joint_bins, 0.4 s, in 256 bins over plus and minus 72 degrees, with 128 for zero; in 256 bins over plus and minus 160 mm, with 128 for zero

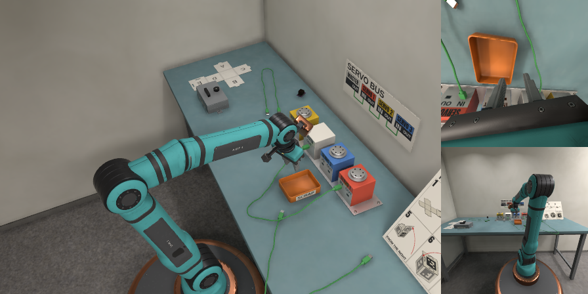R joints -6 -19 124 3 60 -11, 508 60 897, 24 7 -97, -27 96 0, 36. Base. Camera -64 -803 2000, 24 68 -69, 89 -43 -12

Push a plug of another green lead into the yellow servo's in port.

152 118 136 140 137 74 83 128 128 128
